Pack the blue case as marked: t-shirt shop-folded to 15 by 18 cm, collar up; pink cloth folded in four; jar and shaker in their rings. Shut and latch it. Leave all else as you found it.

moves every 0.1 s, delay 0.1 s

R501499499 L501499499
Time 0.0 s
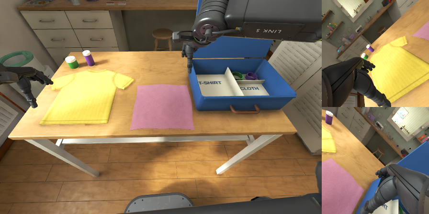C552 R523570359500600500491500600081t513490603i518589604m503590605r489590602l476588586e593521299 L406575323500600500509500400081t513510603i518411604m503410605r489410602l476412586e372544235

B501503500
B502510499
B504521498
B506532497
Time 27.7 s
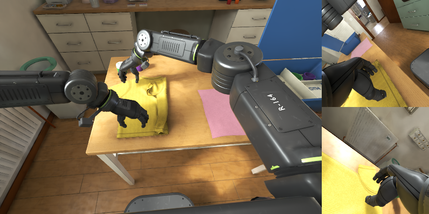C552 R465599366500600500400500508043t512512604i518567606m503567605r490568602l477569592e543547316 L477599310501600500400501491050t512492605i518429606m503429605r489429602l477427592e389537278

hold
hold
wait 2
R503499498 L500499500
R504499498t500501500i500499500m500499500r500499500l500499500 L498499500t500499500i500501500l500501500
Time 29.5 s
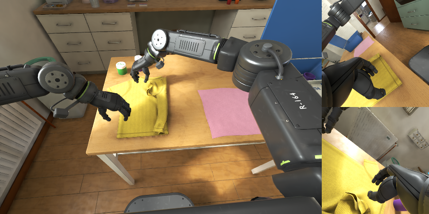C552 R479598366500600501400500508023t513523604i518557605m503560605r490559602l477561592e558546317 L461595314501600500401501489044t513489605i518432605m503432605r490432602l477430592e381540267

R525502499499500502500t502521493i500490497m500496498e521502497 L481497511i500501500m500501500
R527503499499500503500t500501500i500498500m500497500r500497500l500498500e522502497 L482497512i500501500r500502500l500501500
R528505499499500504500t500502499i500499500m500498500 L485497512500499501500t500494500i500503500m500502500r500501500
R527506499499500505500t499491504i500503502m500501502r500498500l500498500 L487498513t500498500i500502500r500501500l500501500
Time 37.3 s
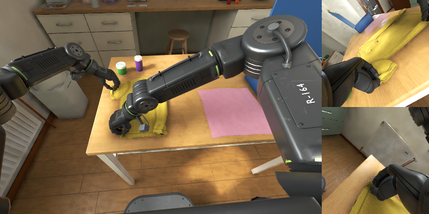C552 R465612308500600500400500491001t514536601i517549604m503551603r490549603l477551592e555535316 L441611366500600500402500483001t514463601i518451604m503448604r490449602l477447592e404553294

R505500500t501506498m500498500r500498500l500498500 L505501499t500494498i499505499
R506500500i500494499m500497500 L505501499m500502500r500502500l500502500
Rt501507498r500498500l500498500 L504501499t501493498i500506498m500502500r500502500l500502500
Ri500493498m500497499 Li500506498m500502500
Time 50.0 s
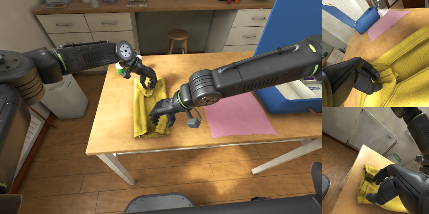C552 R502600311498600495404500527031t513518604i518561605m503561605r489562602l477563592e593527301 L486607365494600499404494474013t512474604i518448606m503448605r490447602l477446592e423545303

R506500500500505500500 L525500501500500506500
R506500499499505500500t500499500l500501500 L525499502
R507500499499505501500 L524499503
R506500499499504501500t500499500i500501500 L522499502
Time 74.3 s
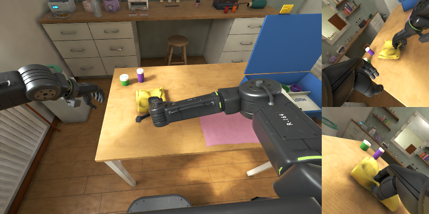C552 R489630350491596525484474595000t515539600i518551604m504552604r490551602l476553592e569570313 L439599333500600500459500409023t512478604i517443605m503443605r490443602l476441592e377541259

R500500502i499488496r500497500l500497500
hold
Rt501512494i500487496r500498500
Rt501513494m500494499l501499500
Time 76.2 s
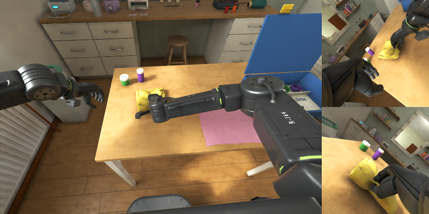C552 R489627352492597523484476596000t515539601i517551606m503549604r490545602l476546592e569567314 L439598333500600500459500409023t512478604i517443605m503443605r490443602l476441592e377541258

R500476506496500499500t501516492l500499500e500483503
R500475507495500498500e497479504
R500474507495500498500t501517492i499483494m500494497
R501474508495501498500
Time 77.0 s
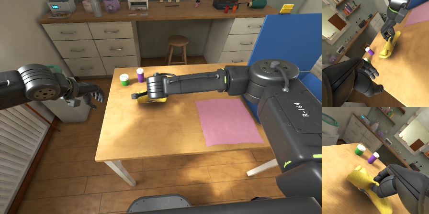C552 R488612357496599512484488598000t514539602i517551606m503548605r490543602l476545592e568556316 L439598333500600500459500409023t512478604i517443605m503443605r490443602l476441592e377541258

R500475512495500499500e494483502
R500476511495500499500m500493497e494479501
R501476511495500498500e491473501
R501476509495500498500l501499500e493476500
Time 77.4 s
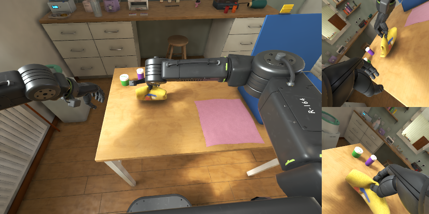C552 R488604361498600506484494598000t515539602i518551606m504547605r490542602l476544592e566550316 L439599332500600500459500409023t512478604i517443605m503443605r490443602l476441592e377541258

R501475507496500498500e492479500
R502474504496500499500e495480499
R503474503496500499500e496478498
R503474502r500499500e498478497
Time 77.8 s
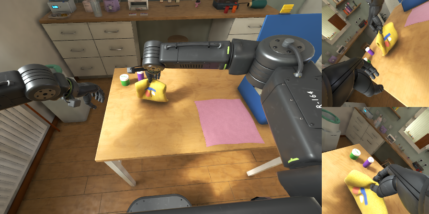C552 R488596364500600501484500599000t515539602i518551606m503546605r490542602l477543592e564542316 L439598332500600500459500409023t512478604i517443605m503443605r490443602l476441592e377541258

R503474502497500500500e498477496
R504474501497500500500e496476496
R504474501497500499500e496479496
R504473501497500499500e497483496
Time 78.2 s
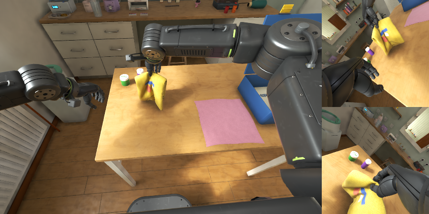C552 R489588364501600497484503599000t515539602i518551606m503546605r490542602l477543592e564534315 L439598332500600500459500409023t512478604i517443605m503443605r490443602l476441592e377541258

R504474501497500499500e496483496
R505475501497500500500e497481495
R504477500497500500500e497482495
R504480499497500500500e498485495
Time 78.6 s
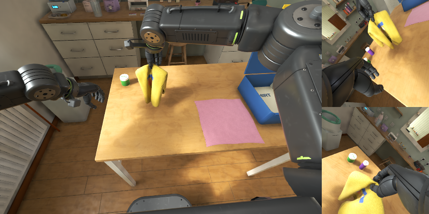C552 R490579365502600493484507598000t515539602i518551606m503546605r490541602l477543592e563528313 L439598332500600500459500409023t512478604i517443605m503443605r490443602l476441592e377541258

R503483499e497488496
R503487500e497489496
R503491500e497491497
hold
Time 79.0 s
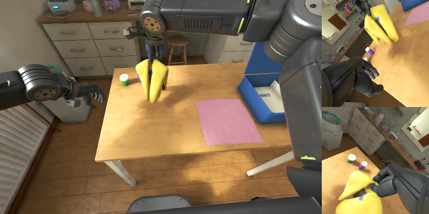C552 R491573365502600490484510598000t515539602i518551606m503546605r490541602l477543592e562523312 L439599332500600500459500409023t512478604i517443605m503443605r490443602l476441592e377541258

hold
hold
hold
hold
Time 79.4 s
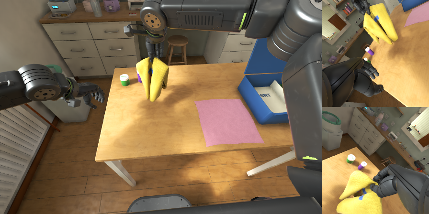C552 R491572365502600490484510598000t515539602i518551606m503546605r490541602l477543592e562521311 L439598332500600500459500409023t512478604i517443605m503443605r490443602l476441592e377541258

hold
hold
hold
hold
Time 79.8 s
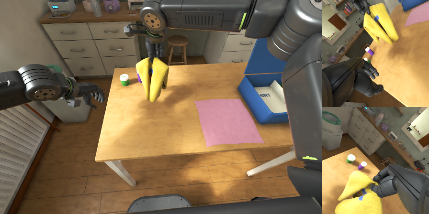C552 R491572365502600490484510598000t515539602i518551606m503546605r490541602l477543592e562521311 L439598332500600500459500409023t512478604i517443605m503443605r490443602l476441592e377541258

hold
hold
hold
hold
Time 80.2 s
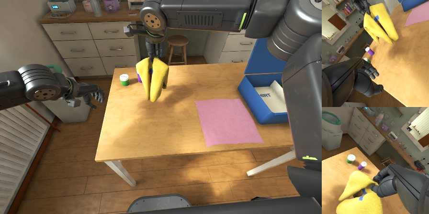C552 R491572365502600490484510598000t515539602i518551606m503546605r490541602l477543592e562521311 L439598332500600500459500409023t512478604i517443605m503443605r490443602l476441592e377541258

hold
hold
hold
hold
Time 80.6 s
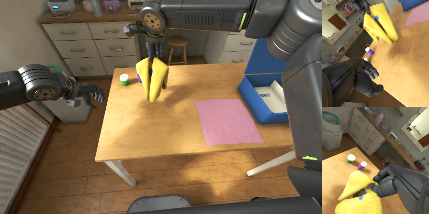C552 R491572365502600490484510598000t515539602i518551606m503546605r490541602l477543592e562521311 L439598332500600500459500409023t512478604i517443605m503443605r490443602l476441592e377541258

hold
hold
hold
B500498500
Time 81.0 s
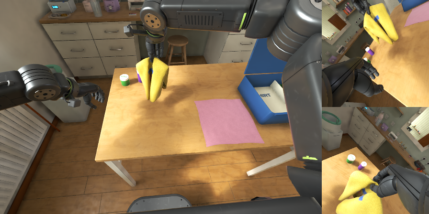C552 R491572365502600490484510598000t515539602i518551606m503546605r490541602l477543592e562521311 L439598332500600500459500409023t512478604i517443605m503443605r490443602l476441592e377541258

B499491500
B498481500
B497470500
B496461500
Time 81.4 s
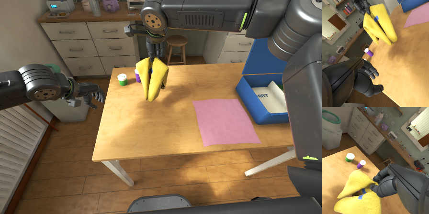C552 R492572365502600490484510598000t515539602i518551606m503546605r490541602l477543592e562521311 L440599333501600500459500409023t512478604i517443605m503443605r490443602l476441592e377541259

B495452500
B494445501
B494440501
B494436500
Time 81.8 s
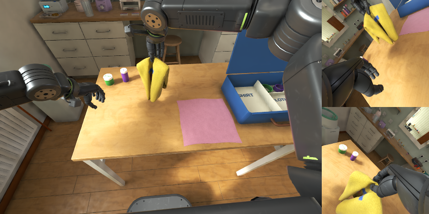C552 R492572365502600490484510598000t515539602i518551606m503546605r490541602l477543592e560521311 L439598332500600500458500409023t512478604i517443605m503443605r490443602l476441592e375541259

B493433500
L501500499 B493432501
R501499498 B493432501
B493434500
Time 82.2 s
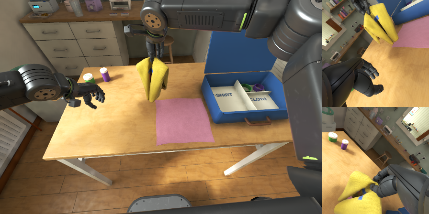C552 R491572365502600490484510598000t515539602i518551606m503546605r490541602l477543592e558521311 L439598332500600500459500409023t512478604i517443605m503443605r490443602l476441592e373541259

B494438500
B494444500
B495451500
B496458500
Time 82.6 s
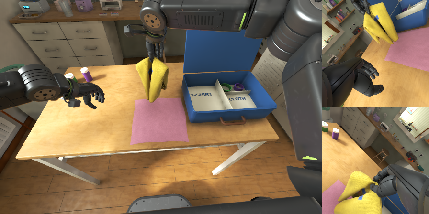C552 R491572365502600490484510598000t515539602i518551606m503546605r490541602l477543592e558521311 L439599332500600500459500409023t512478604i517443605m503443605r490443602l476441592e374541258

B497467501
B497477501
B498487500
hold
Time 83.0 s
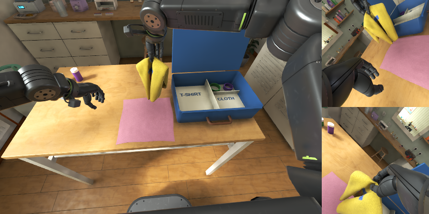C552 R491572365502600490484510598000t515539602i518551606m503546605r490541602l477543592e560521311 L438598332500600500459500409023t512478604i517443605m503443605r490443602l476441592e375541258

hold
hold
hold
hold
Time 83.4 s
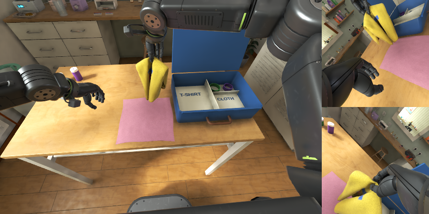C552 R491572365502600490484510598000t515539602i518551606m503546605r490541602l477543592e563521311 L439599332500600500459500409023t512478604i517443605m503443605r490443602l476441592e378541258

hold
hold
hold
hold
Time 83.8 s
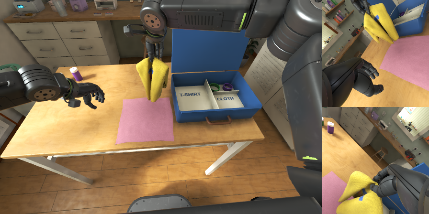C552 R491572365502600490484510598000t515539602i518551606m503546605r490541602l477543592e562521311 L439599332500600500459500409023t512478604i517443605m503443605r490443602l476441592e377541258

hold
hold
hold
hold
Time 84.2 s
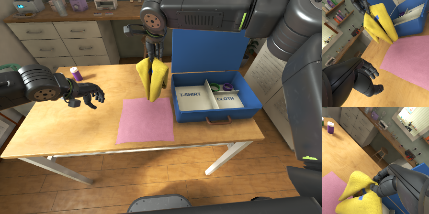C552 R491572365502600490484510598000t515539602i518551606m503546605r490541602l477543592e562521311 L439599332500600500459500409023t512478604i517443605m503443605r490443602l476441592e377541258

hold
hold
hold
hold
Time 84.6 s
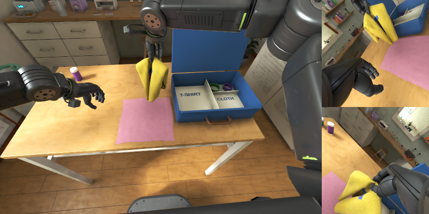C552 R491572365502600490484510598000t515539602i518551606m503546605r490541602l477543592e562521311 L439599332500600500459500409023t512478604i517443605m503443605r490443602l476441592e377541258

hold
hold
hold
hold
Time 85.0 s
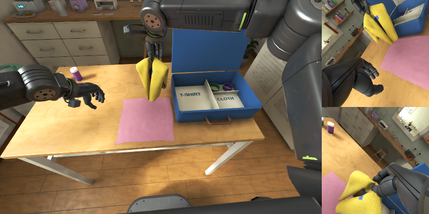C552 R491572365502600490484510598000t515539602i518551606m503546605r490541602l477543592e562521311 L439599332500600500459500409023t512478604i517443605m503443605r490443602l476441592e377541258

hold
hold
hold
hold
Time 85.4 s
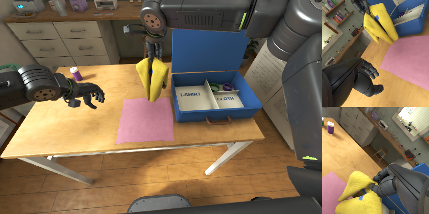C552 R491572365502600490484510598000t515539602i518551606m503546605r490541602l477543592e562521311 L439599332500600500459500409023t512478604i517443605m503443605r490443602l476441592e377541258

hold
hold
hold
hold
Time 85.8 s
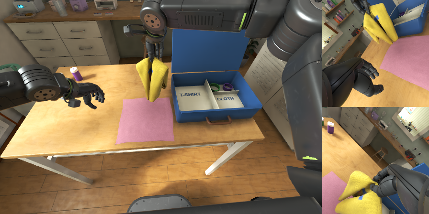C552 R491572365502600490484510598000t515539602i518551606m503546605r490541602l477543592e562521311 L439599332500600500459500409023t512478604i517443605m503443605r490443602l476441592e377541258

hold
hold
hold
hold
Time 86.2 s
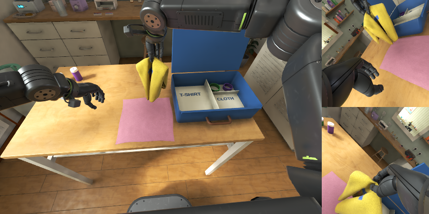C552 R491572365502600490484510598000t515539602i518551606m503546605r490541602l477543592e562521311 L439599332500600500459500409023t512478604i517443605m503443605r490443602l476441592e377541258

hold
hold
hold
hold
hold
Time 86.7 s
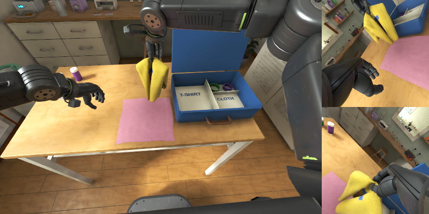C552 R491572365502600490484510598000t515539602i518551606m503546605r490541602l477543592e562521311 L439599332500600500459500409023t512478604i517443605m503443605r490443602l476441592e377541258

hold
hold
R502498498
R503497497
R505496495
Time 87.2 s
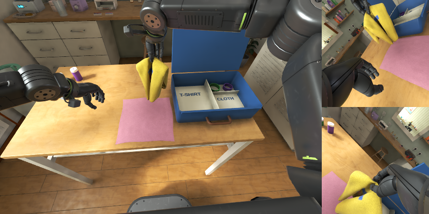C552 R491572365502600490484510598000t515539602i518551606m503546605r490541602l477543592e562521311 L439599332500600500459500409023t512478604i517443605m503443605r490443602l476441592e377541258

R507495493
R509493492
R511491490
R513489487
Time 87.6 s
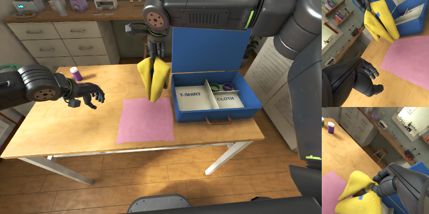C552 R493570363502600491484510598000t515539602i518551606m503546605r490541602l477543592e564520310 L439599332500600500459500409023t512478604i517443605m503443605r490443602l476441592e377541258

R515488485e515488491
R517487483e516482487
R519487481e519483486
R521487480500499500500e522488487
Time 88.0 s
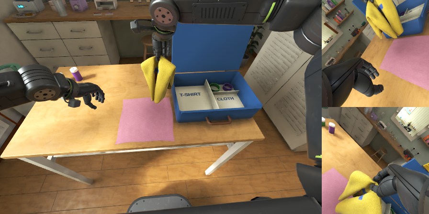C552 R498567359502600491484509598000t515539602i518551606m503546605r490541602l477543592e569516307 L439599332500600500458500409023t512478604i517443605m503443605r490443602l476441592e377541258

R522488480e524492487
R522490480
R522492479500500501500
R522494478e523492484
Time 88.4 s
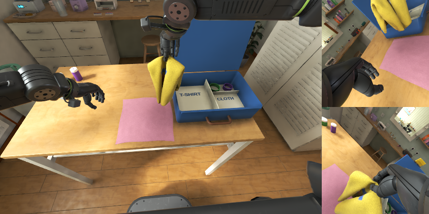C552 R505563352502600491483509598000t515539602i518551606m503546605r490541602l477543592e577512303 L439599332500600500458500409023t512478604i517443605m503443605r490443602l476441592e377541258

R523496478e522489482
R523497478501499500500e522490481
R523499477
R524500477501498500500
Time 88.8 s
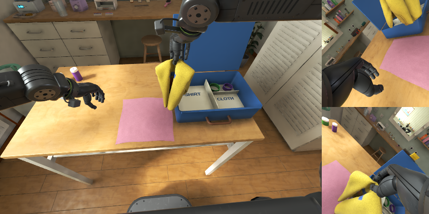C552 R512562345501600492483508598000t515539602i518551606m503546605r490541602l477543592e586509297 L439599332500600500459500409023t512478604i517443605m503443605r490443602l476441592e377541258

R524501476501498500500
R525502476
R525502476501499500500
R524503476501499500500
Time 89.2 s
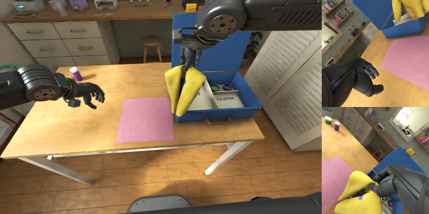C552 R520563338501600494481506598000t515539602i518551606m503546605r490541602l477543592e595510291 L439599333500600500458500409023t512478604i517443605m503443605r490443602l476441592e377541258

R524504477501498500500
R524504479501498500500e524509481
R524504482
R523505484501499500500
